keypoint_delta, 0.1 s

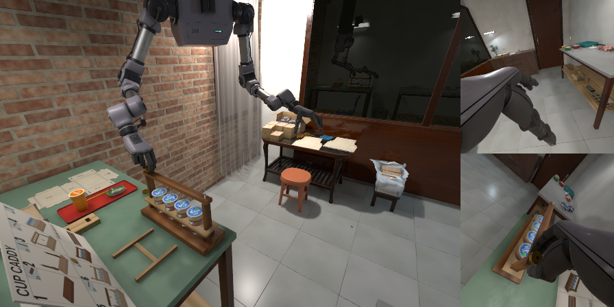R -339 372 732, -4 100 1, 78 4 -63, 32, tips 15 23 124, 23 70 125, 5 70 126, -11 40 66, -27 37 59. L 377 330 1009, 0 87 -49, -89 23 40, 96, tips 15 12 123, 26 -105 124, 5 -106 125, -16 -106 122, -40 -102 103. Base. Camera 1380, -1 40 91, 100 3 0

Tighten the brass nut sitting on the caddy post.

R498498499489500480518500523t500500500i500500500m500501500r500500500l500500500 L500500500 B500500500
